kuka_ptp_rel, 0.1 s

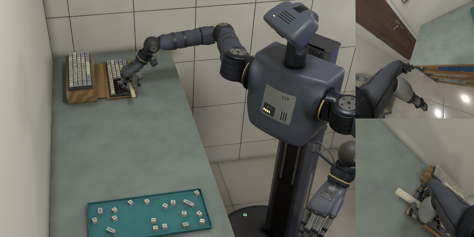R joints 100 138 -102 104 83 -49 -3, 186 -687 57, 0 0 -100, 86 -51 0, 4, tips 18 33 107, 18 59 108, 7 45 63, -10 42 56, -22 42 51. L joints 78 83 -58 125 77 -80 41, 460 351 223, 0 0 -100, -100 0 0, 96, tips 15 12 123, 21 -106 124, 4 -106 125, -13 -107 122, -28 -104 102. Torso joints 679. Base. Camera 1396 694 1284, -59 -54 -61, -68 74 1

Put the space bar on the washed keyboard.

R: PTP_REL {A1 0.38, A2 -0.32, A3 0.52, A4 -4.17, A5 2.04, A6 -0.37, A7 -3.50}
R: GRIP(0.0)
L: PTP_REL {A1 0.07, A2 -0.04, A3 0.04, A4 -0.07, A5 0.07, A6 -0.08, A7 -0.05}
